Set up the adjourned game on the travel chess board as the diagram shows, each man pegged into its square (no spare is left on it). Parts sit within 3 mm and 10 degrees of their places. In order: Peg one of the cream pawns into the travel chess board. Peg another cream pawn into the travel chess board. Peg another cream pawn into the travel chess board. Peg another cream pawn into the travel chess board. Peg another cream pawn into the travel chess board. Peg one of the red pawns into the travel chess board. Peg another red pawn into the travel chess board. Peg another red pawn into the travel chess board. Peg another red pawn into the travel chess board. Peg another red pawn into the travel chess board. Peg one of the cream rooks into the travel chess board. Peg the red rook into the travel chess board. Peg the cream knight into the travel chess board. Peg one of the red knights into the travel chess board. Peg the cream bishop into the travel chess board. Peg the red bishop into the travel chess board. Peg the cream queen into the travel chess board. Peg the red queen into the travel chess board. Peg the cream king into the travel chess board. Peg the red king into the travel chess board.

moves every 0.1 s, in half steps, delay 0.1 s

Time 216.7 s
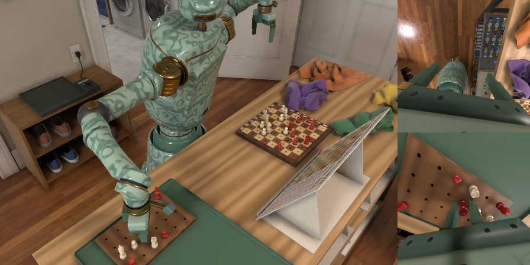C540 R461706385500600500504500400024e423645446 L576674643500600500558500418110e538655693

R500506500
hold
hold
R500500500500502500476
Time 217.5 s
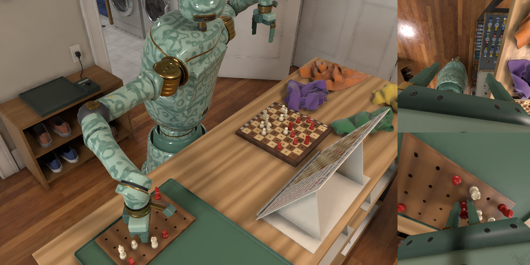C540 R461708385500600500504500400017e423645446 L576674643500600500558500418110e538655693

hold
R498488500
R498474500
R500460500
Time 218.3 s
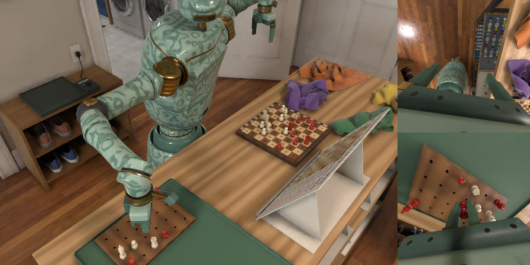C540 R465697388500600499504499400017e423643447 L576674643500600500558500418110e538655693

R583488565502498500500e509502493
R588492569e514510488
R590492570502498498500
R590490570
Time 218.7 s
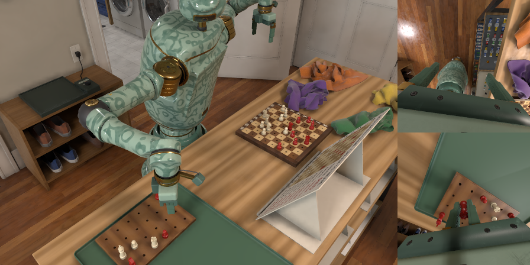C540 R482695402499600499504499400017e424643446 L576674643500600500558500418110e538655693

R590492570
R590492570500498500500
R588494569
R588494569
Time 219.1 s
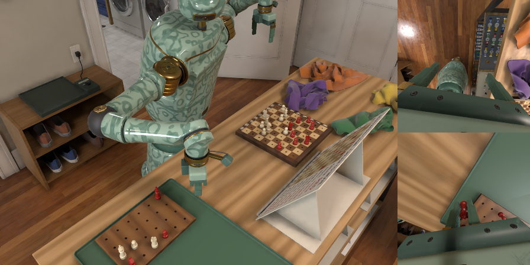C540 R501693417499600499506499400017e432645440 L576674643500600500558500418110e538655693

R590494570502498498500
R590494570
R588494569
R588494569500498500500
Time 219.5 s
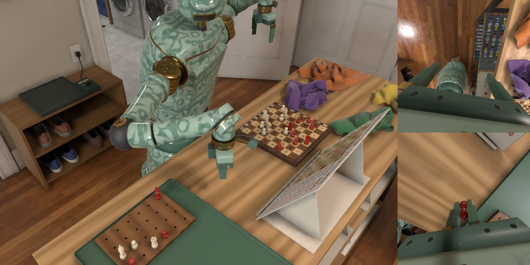C540 R521692432500600500506500400017e448652434 L576674643500600500558500418110e538655693

R588496569
R588496567
R588496569
R588496569500498498500
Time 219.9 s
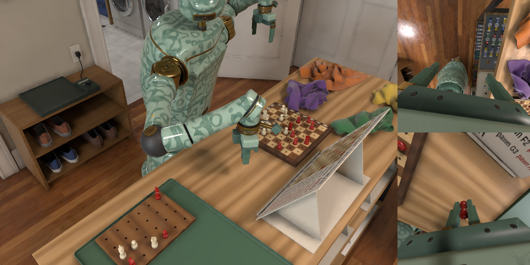C540 R540691447499600500507500400017e470656431 L576674643500600500558500418110e538655693

R588498567
R588498567
R588500569
R590500570500498498500
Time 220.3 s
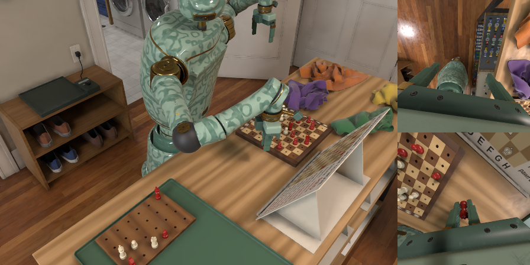C540 R561691464499600500508500400017e498656436 L576674643500600500558500418110e538655693

R590500568
R588502567e592504552
R588502567e589508559
R588502567500498498500e586506567
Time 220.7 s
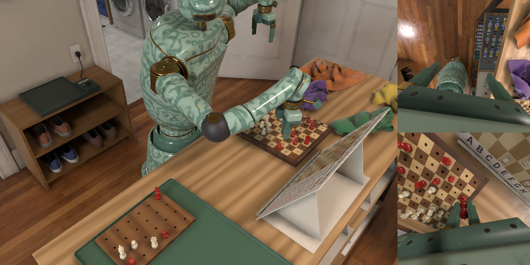C540 R578692478499600500509500400017e514655445 L576674643500600500558500418110e538655693

R588500567e581504577
R585502565499498496500e571502579
R577504558
R559504544
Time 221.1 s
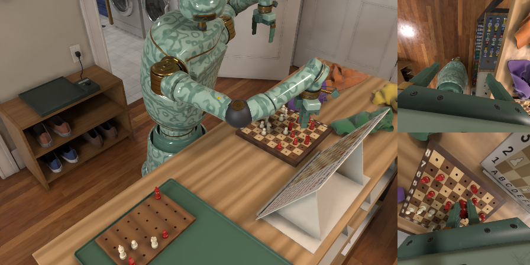C540 R596692492499600500510500401017e532655461 L576674643500600500558500418110e538655693

R542504531
R522502515
hold
hold
